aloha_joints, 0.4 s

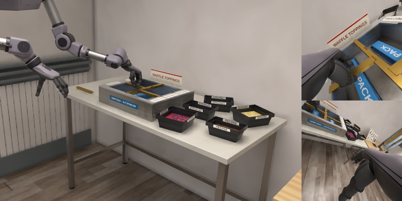R joints -38 54 127 -153 42 -157, 270 -281 1014, 0 0 -100, 97 25 0, 96, tips 15 -12 123, 26 105 124, 5 106 125, -16 106 122, -40 102 103. L joints 15 -1 61 -33 -51 65, 558 324 907, 7 -5 -100, -68 -74 -1, 14, tips 15 -32 124, 22 -62 125, 5 -61 125, -12 -60 121, -30 -58 109. Torso joints 670. Base. Camera 798 -1531 1427, -7 95 -31, 100 9 4
[0.269, -0.019, 1.065, -0.575, -0.883, 1.127, 0.15, 0.015, -0.032, 0.124, 0.022, -0.062, 0.125, 0.005, -0.061, 0.125, -0.012, -0.060, 0.121, -0.030, -0.058, 0.109, -0.668, 0.941, 2.212, -2.676, 0.738, -2.745, 1.00, 0.015, -0.012, 0.123, 0.026, 0.105, 0.124, 0.005, 0.106, 0.125, -0.016, 0.106, 0.122, -0.040, 0.102, 0.103, 0.670, 0.000, 0.000, 0.000]

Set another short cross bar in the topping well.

[0.271, -0.018, 1.057, -0.578, -0.879, 1.132, 0.19, 0.015, -0.030, 0.123, 0.022, -0.065, 0.125, 0.005, -0.063, 0.125, -0.012, -0.062, 0.121, -0.030, -0.060, 0.109, -0.668, 0.942, 2.212, -2.676, 0.739, -2.745, 1.00, 0.015, -0.012, 0.123, 0.026, 0.105, 0.124, 0.005, 0.106, 0.125, -0.016, 0.106, 0.122, -0.040, 0.102, 0.103, 0.670, 0.000, 0.000, 0.000]
